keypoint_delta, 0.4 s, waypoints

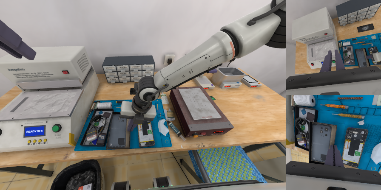R -60 439 206, -30 95 -3, 95 30 7, 2. L -285 90 230, -21 86 47, 98 21 7, 13. Base. Head -5 46. Camera 487, 0 72 70, 100 0 0

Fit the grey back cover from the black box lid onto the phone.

R508446512437461495439478495 L500500500500500500500500500 B500500500
